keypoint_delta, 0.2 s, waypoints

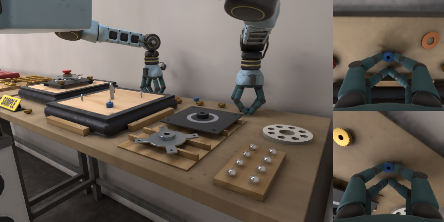R 261 239 760, 0 100 0, 99 0 -12, 16, tips 19 -16 131, 19 16 131, -19 8 128, -19 -9 128. L -64 241 1003, 0 100 0, 80 0 -60, 16, tips 19 15 130, 19 -16 130, -19 -6 127, -19 6 127. Base. Camera 255, -1 30 95, 100 3 0

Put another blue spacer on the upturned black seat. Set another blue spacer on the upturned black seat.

R498485499517500498487500502t500511496i500485493m500492496r500508497 L500485500487500509511500490t500490497i500515494m500504499r500496499 B500500500
